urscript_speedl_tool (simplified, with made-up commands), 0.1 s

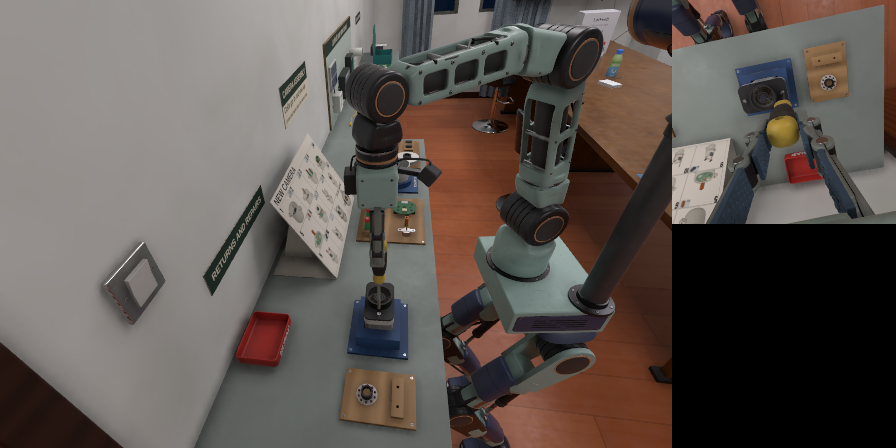R 44 426 469, 0 100 -1, -9 -1 -100, 31. Base. Camera 731, -4 61 79, 100 7 0

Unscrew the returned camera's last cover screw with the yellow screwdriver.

speedl(in_tool([-0.004, -0.005, 0.002, -0.05, 0.09, 2.11]), a=5)
rq_move(255)
set_base([0.000, 0.000, 0.00])
